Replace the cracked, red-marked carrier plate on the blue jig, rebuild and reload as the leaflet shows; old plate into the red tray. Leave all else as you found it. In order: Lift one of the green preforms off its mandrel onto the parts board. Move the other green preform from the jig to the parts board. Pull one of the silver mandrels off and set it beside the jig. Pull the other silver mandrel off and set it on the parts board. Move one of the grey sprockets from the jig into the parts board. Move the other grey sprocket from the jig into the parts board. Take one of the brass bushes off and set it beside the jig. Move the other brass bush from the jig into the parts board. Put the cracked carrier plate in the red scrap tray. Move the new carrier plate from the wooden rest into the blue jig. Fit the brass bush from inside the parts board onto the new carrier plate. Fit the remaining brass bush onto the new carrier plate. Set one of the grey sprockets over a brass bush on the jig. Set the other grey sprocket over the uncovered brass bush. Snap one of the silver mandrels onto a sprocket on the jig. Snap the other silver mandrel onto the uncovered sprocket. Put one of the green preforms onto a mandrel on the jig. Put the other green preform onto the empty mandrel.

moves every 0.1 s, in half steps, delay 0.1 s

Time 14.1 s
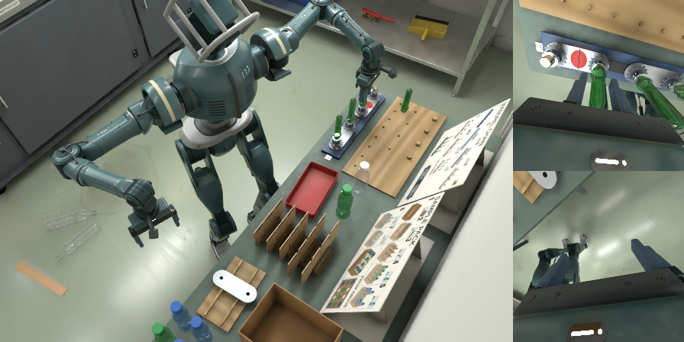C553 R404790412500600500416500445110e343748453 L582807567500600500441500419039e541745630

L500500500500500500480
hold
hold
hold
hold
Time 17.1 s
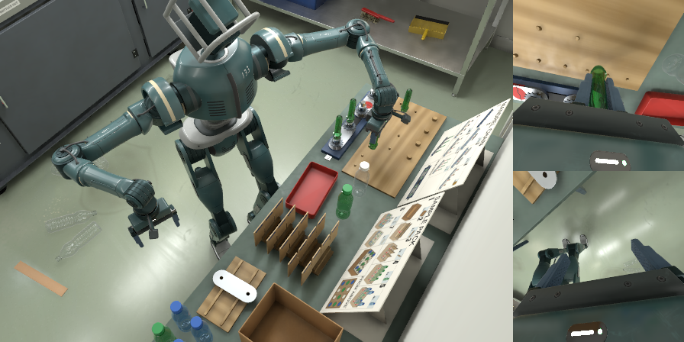C553 R405790412500600500416500445110e343748453 L586816517500600500441500419023e571751590

L498540501
L498528501
L500514500
hold
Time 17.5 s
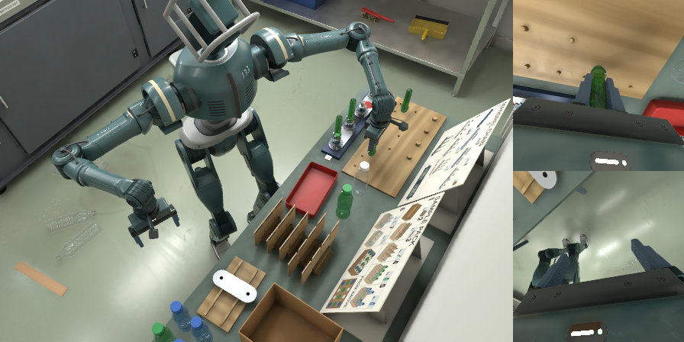C553 R404790412500600500416500445110e343748453 L585822517500600500441500419023e571752590

hold
L500504500500500500516
hold
hold
hold
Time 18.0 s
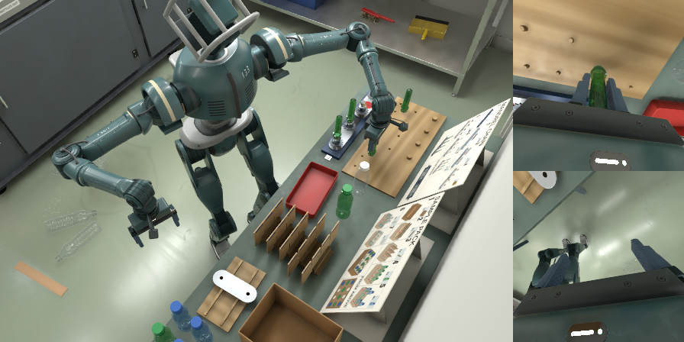C553 R405790412500600500416500445110e343748453 L585823517500600500441500419039e571753589

L501494502
L503476501
L502450499
L499422498
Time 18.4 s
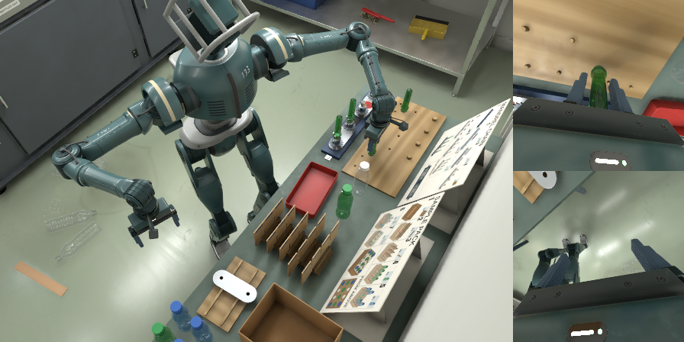C553 R405790412500600500416500445110e343748453 L586821517500600500441500419039e571752590

L497408499
L501418502
L501440506
L505464527
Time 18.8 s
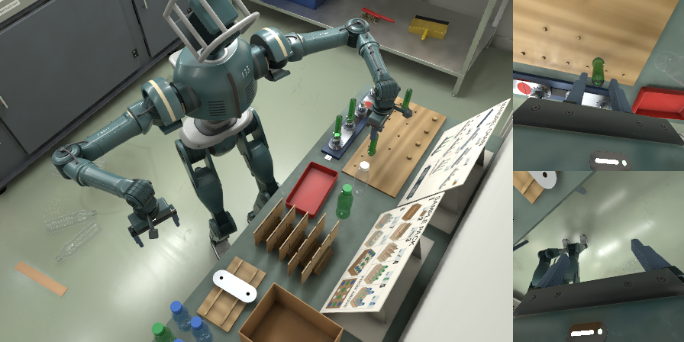C553 R404790412500600500416500445110e343748453 L586803517500600500441500419039e571749592

L508480551500500500494
L514492580
L517498600
L516502610
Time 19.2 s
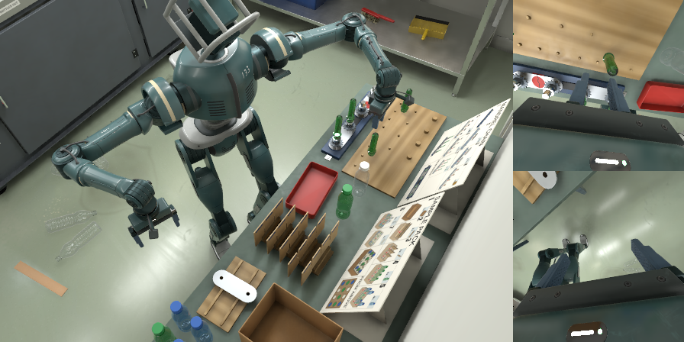C553 R405790412500600500416500445110e343748453 L588799530500600500441500419033e565747604

Re500498500 L516502610e446496580
L518504609
L518506609
L517508612
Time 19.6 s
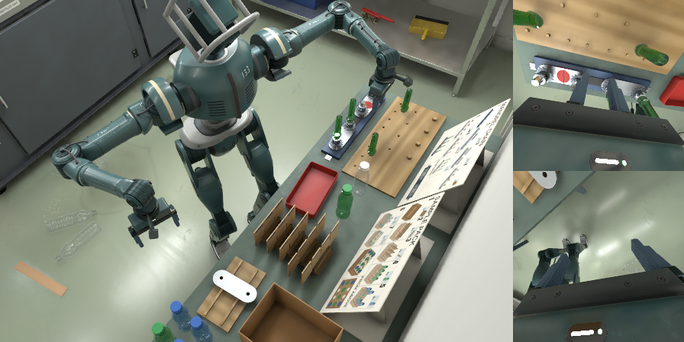C553 R405790412500600500416500445110e342748453 L591800553500600500441500419033e553746620

L519508611
L518510609
L517518604
L513532590e462500526
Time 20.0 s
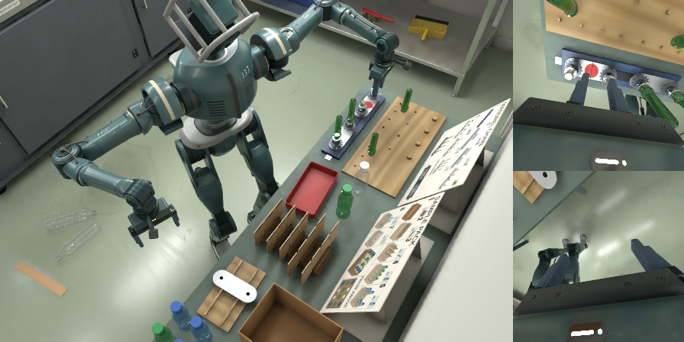C553 R405790412500600500416500445110e342748453 L595802576500600500441500419033e541744630

L512544570e474508518
Re500502500 L507552538e489506509
L502558515
L499552503
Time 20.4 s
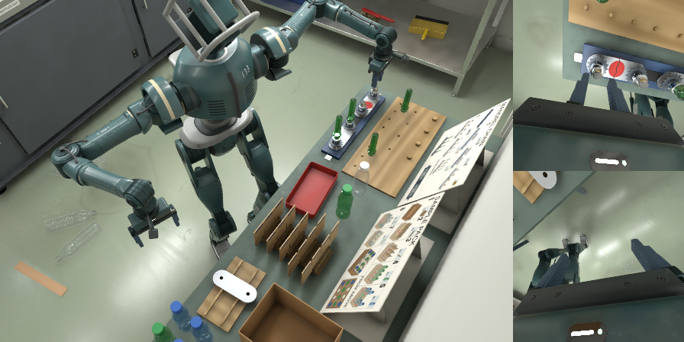C553 R404790412500600500416500445110e343748453 L597811588500600500441500419033e538745632

L502538499
L500522500
hold
hold
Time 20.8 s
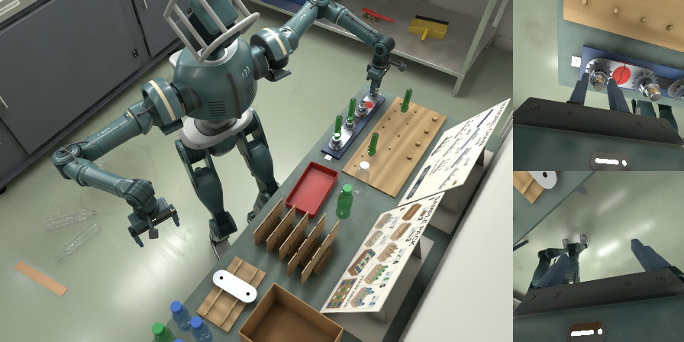C553 R405790412500600500416500445110e343748453 L597818588500600500441500419033e539745632

L500500500500500500475
hold
L500500500
hold
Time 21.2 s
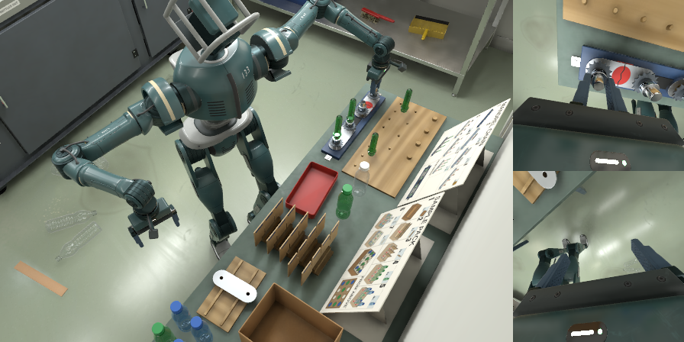C553 R404790412500600500416500445110e343748453 L597818588500600500441500419020e539745632

hold
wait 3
L500492500
L500484500
L500476500
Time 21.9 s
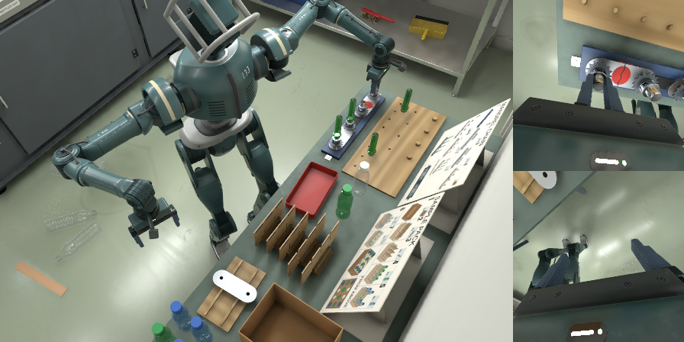C553 R405790412500600500416500445110e343748453 L597818588500600500441500419019e538745632

L500466500
L500462500
L500474500
L500486500
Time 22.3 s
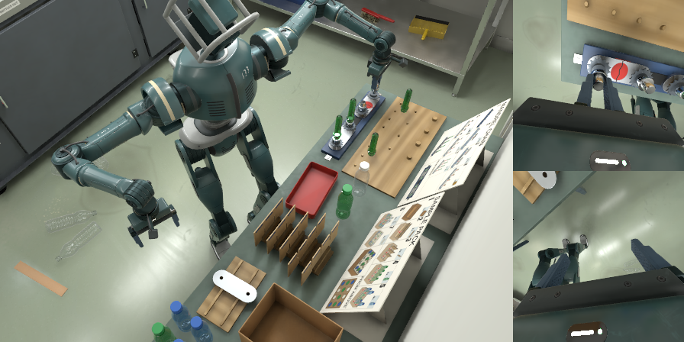C553 R405790412500600500416500445110e343748453 L597812588500600500441500419019e538744632

L499494498
hold
hold
L515500502
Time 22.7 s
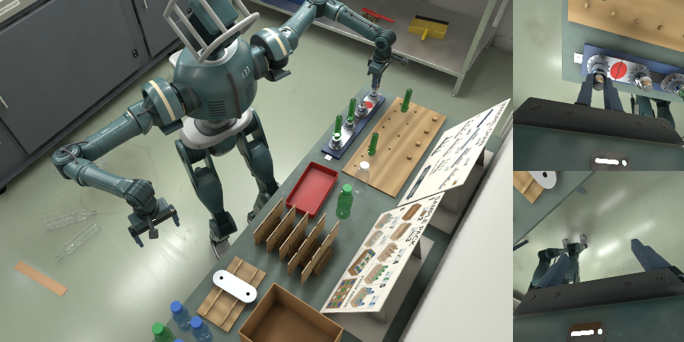C553 R405790412500600500416500445110e343748453 L597811588500600500441500419019e538744632

L533498508
L557500512
L573508516
L572524514
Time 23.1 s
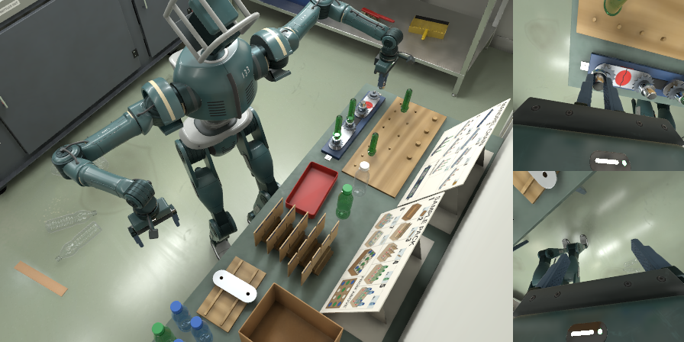C553 R404790412500600500416500445110e343748453 L608812590500600500441500419019e544745628

L559544513
L539562509
L520572506
L507566503
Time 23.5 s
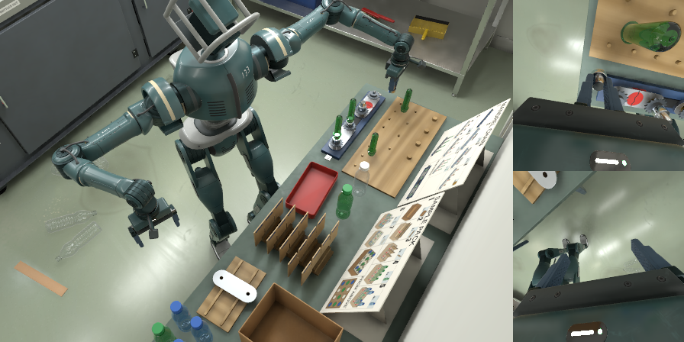C553 R405790412500600500416500445110e343748453 L617824592500600500441500419019e552746622

Re500498500 L501550502e510510489
L500534500
L500522500
L497512499
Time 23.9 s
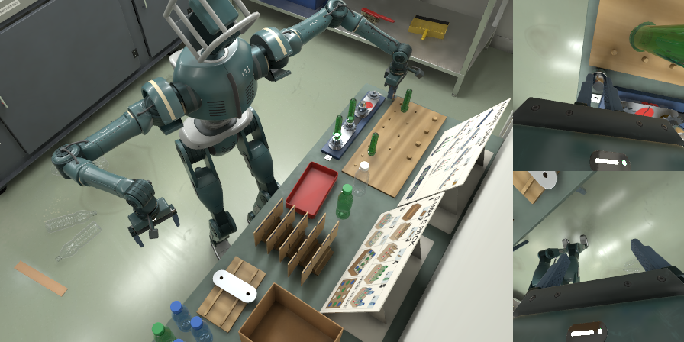C553 R405790412500600500416500445110e342748453 L617832592500600500441500419019e554747619

hold
hold
L500502500500500500515
hold
hold
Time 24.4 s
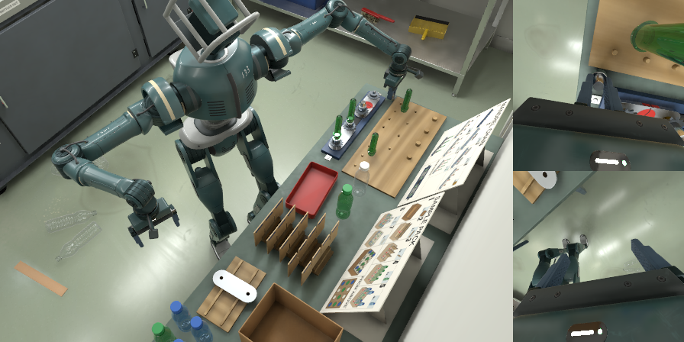C553 R404790412500600500416500445110e342748453 L617832592501600500441500419027e554747620

hold
L499498498
L499478498
L499454498
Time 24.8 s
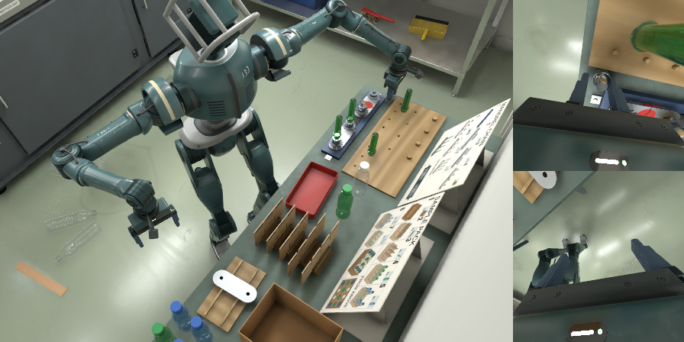C553 R404790412500600500416500445110e342748453 L617832592500600500441500419034e553747620

L489426493
L475410482
L454414467
L436430453e469498526
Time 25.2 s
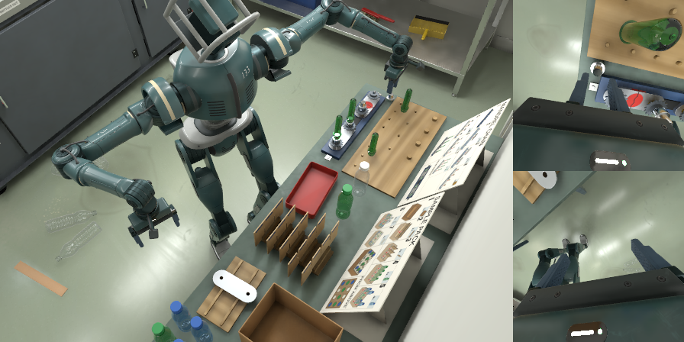C553 R404790412500600500416500445110e343748453 L614816589501600500441500419034e547745625

L421450443e471500522
L413468438e473504521
L408482434
L411492435
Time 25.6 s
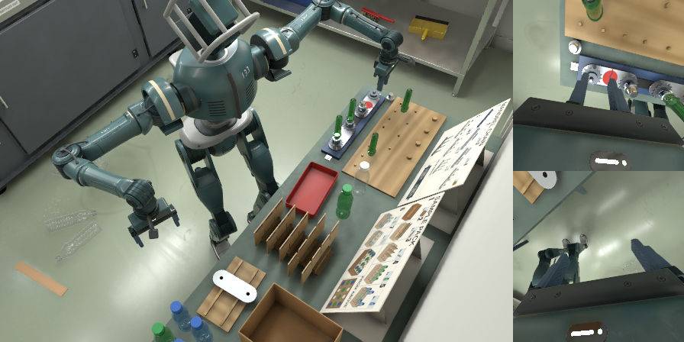C553 R405790412500600500416500445110e342748453 L597806578501600500441501419034e542745630

L424508446
L444522459499500503500
L468540478
L488552491
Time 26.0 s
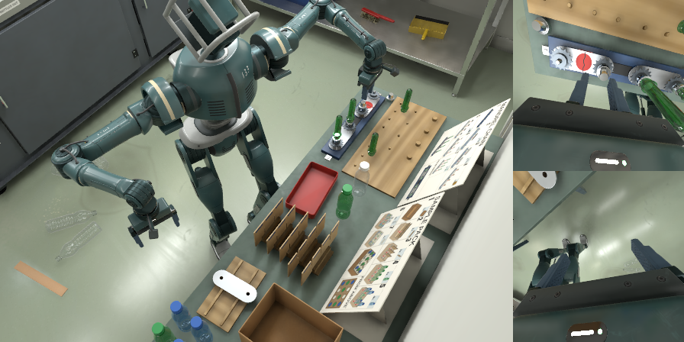C553 R404790412500600500416500445110e342748453 L583808568501600500441501419034e542744630

L497550499
L500538500e505506497
L500522500
hold
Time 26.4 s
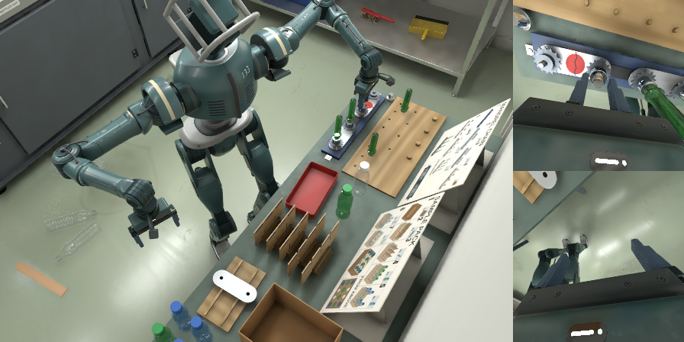C553 R404790412500600500416500445110e343748453 L582818567500600500441500419034e543745629

hold
L500500500500500500475
hold
hold
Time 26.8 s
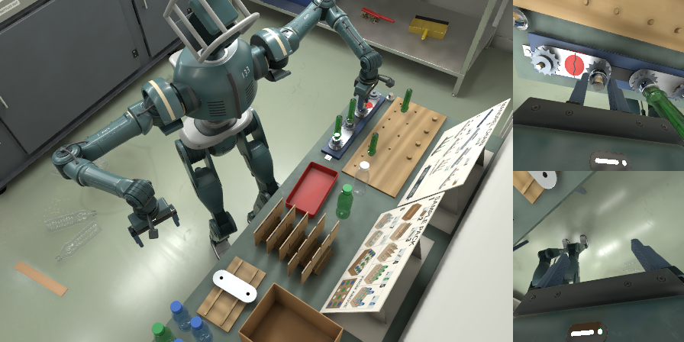C553 R405790412500600500416500445110e343748453 L582818567500600500441500419027e543745629

hold
hold
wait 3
L500492500
L500484500
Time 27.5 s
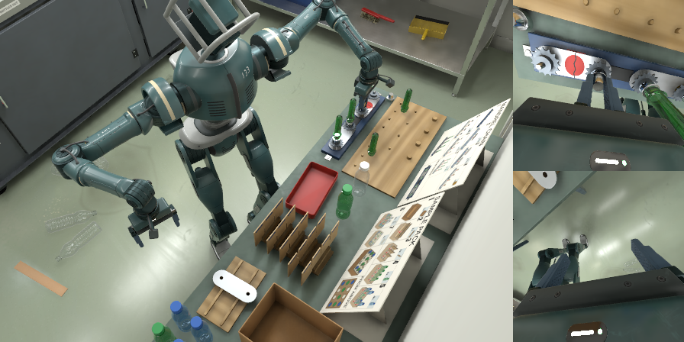C553 R405790412500600500416500445110e343748453 L582818567500600500441500419019e543745629

L500474500
L500468500
L500476500
L500476500
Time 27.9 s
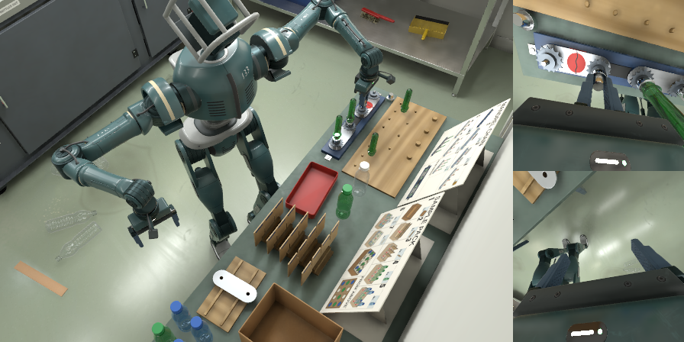C553 R405790412500600500416500445110e343748453 L582813567500600500441500419019e542745630

hold
hold
L500500500
hold
L501498497
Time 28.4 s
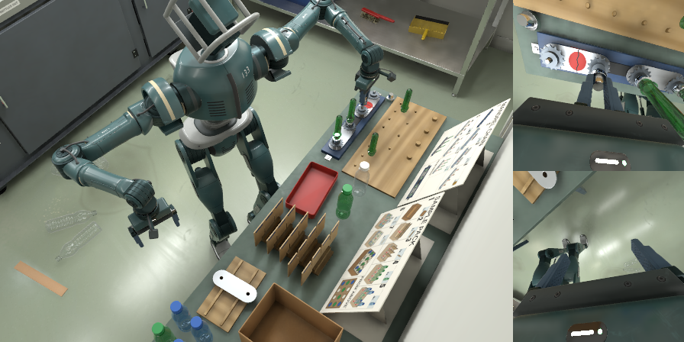C553 R405790412500600500416500445110e343748453 L582811567500600500441500419019e542745630

L507498489
L516498476
L530504458
L542512442
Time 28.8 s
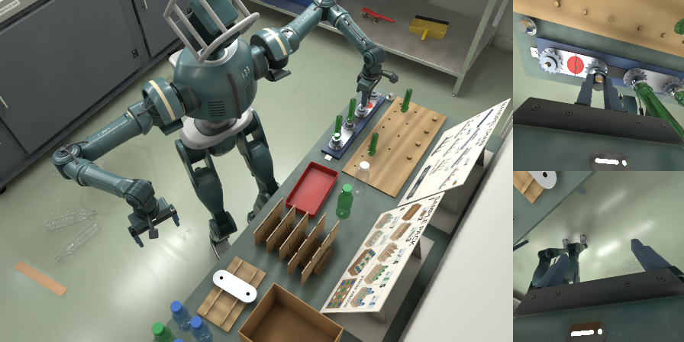C553 R404790412500600500416500445110e343748453 L586811563500600500441500419019e547745626

L549524430
L548536429
L539550441
L529560459
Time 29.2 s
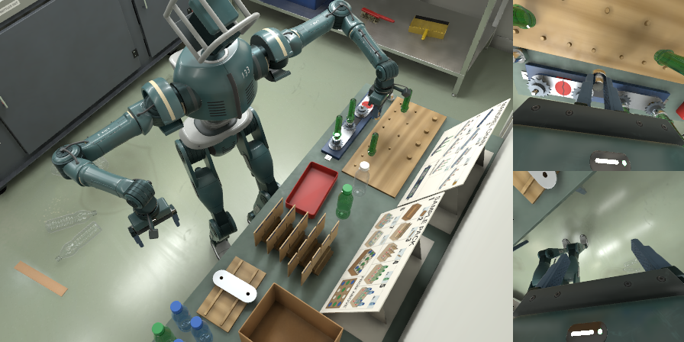C553 R405790412500600500416500445110e343748453 L595819549500600500441500419019e559747613

L516556481
L507546493
L502532499
L500522500
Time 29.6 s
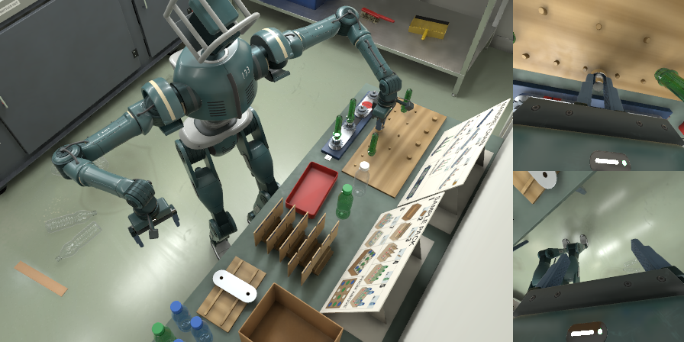C553 R405790412500600500416500445110e343748453 L597828546500600500441500419019e562748608

hold
hold
hold
L500504500500500500515
hold
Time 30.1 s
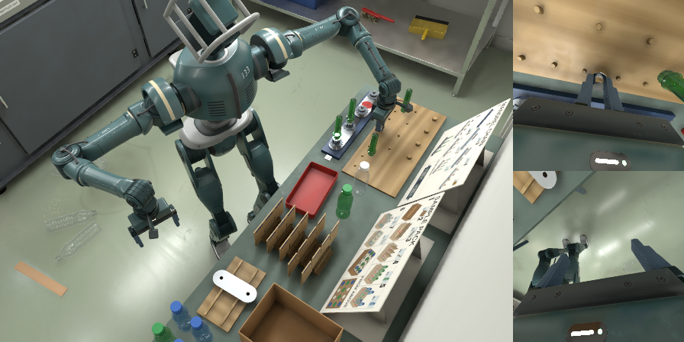C553 R404790412500600500416500445110e343748453 L597830546500600500441500419019e563748608

hold
hold
L497492499
L497470499
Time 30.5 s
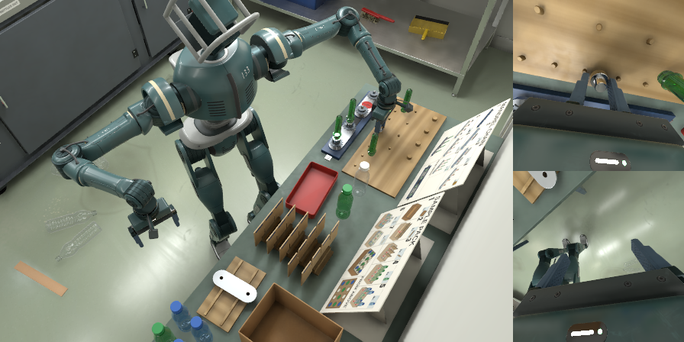C553 R404790412500600500416500445110e343748453 L597830546500600500441500419034e563748608

L501442506
L501424521
L499424545500500500510
Re500498500 L500438573e455496556
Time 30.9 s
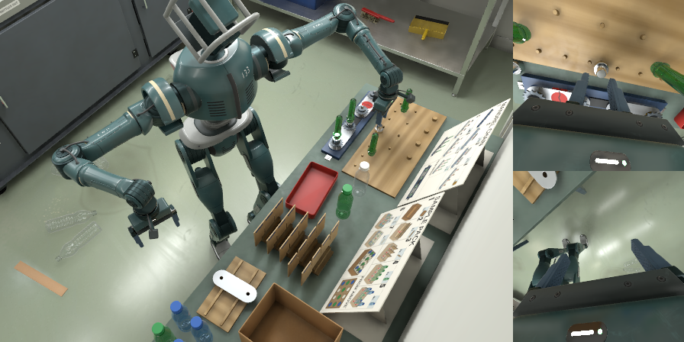C553 R404790412500600500416500445110e343748453 L597816550500600500441500419038e559746614

L501458593e446500561
L500476603e441500560
L499488609e439496554
L499496609e439496549
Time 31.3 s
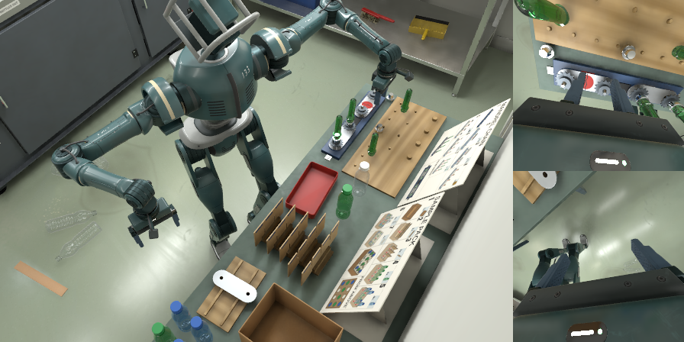C553 R405790412500600500416500445110e342748453 L597809571500600500441500419044e546746626

L500510596
L499528575
L502544548
L500556523
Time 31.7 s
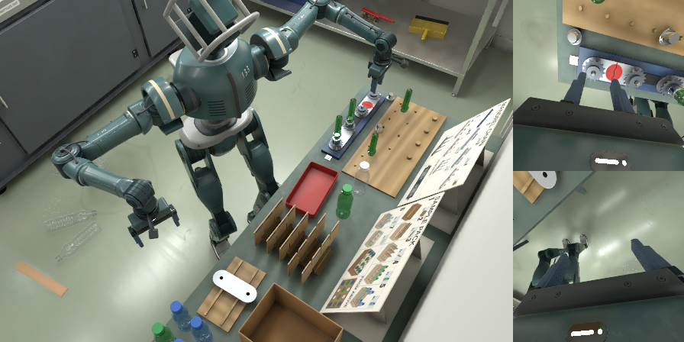C553 R404790412500600500416500445110e342748453 L597814587500600500441500419044e538745632

L500556504
L500546500
L500530500
L500514500
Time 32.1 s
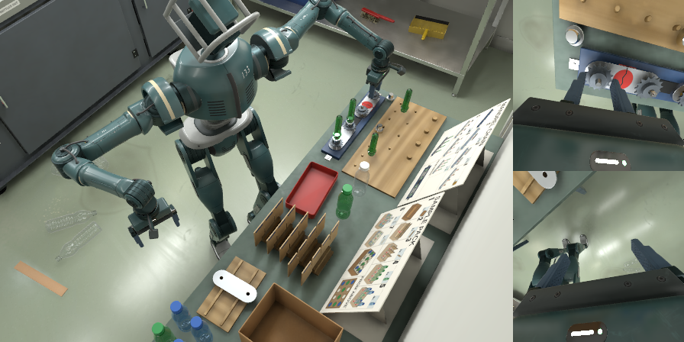C553 R405790412500600500416500445110e342748453 L597823588500600500441500419044e540745631

hold
hold
L500500500500500500475
hold
hold
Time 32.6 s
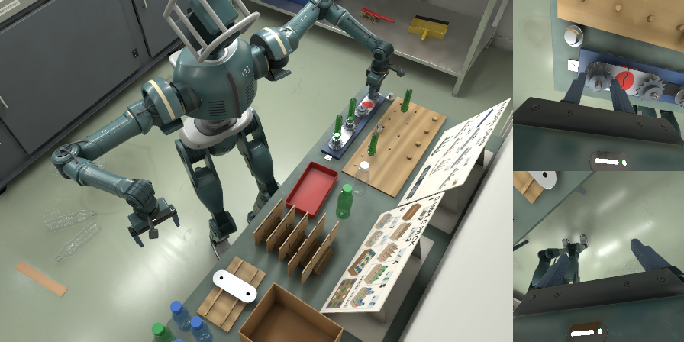C553 R404790412500600500416500445110e342748453 L597824588500600500441500419037e540745631

hold
hold
hold
L500490500
L500474500e493504504
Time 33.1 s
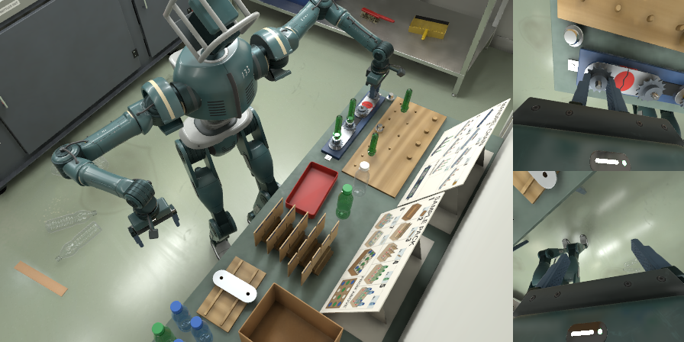C553 R405790412500600500416500445110e342748453 L597824588500600500441500419029e540745631

L500462500e490504506
L499460498e491502505
L499470498
L500486500
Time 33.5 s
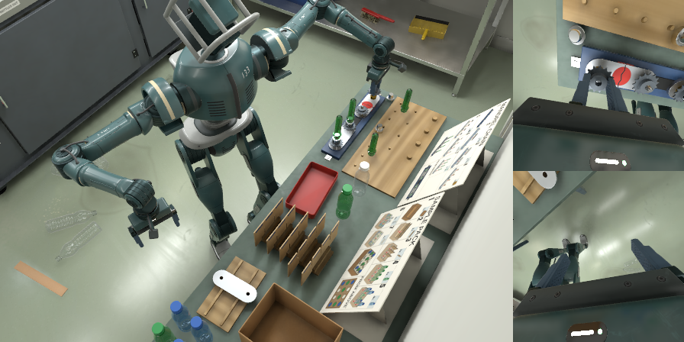C553 R405790412500600500416500445110e343748453 L597817588500600500441500419029e538746632

hold
hold
L509492488
L518486472
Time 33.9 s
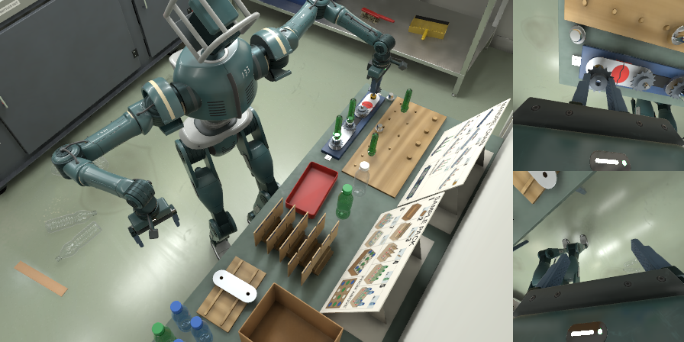C553 R405790412500600500416500445110e343748453 L597816588500600500441500419029e539746632

L534488449
L544496431
L552502416
L554506413
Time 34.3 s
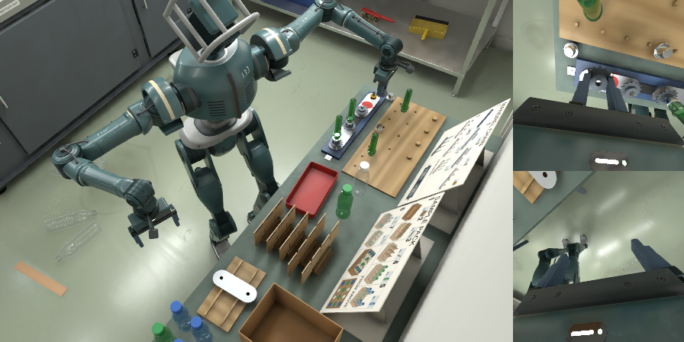C553 R404790412500600500416500445110e342748453 L604814578500600500441500419029e547746626

L554508413
L555512414
L555518414
L553526418
